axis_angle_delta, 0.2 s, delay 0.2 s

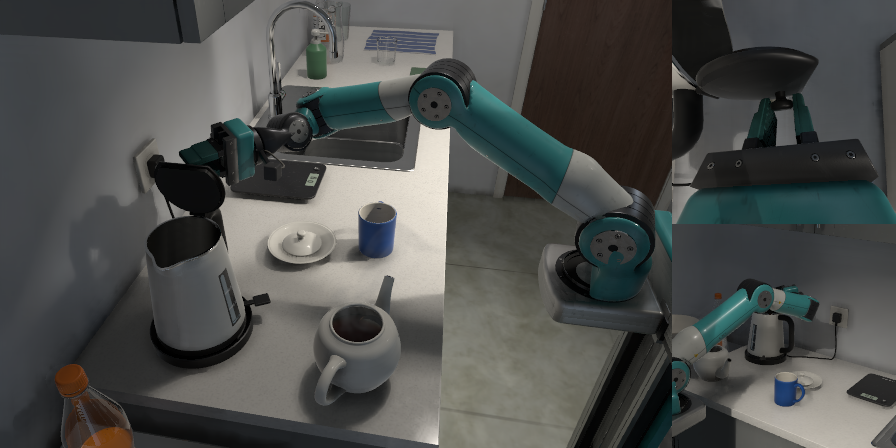R 914 -37 294, 67 74 -1, -13 13 98, 23. Camera 541 650 720, 16 -79 -59, -98 -19 -1

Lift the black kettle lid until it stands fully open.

position: 0.0 0.0 -0.1; rotation: -0.80 -0.12 -0.59 0.1; gripper: 4.2
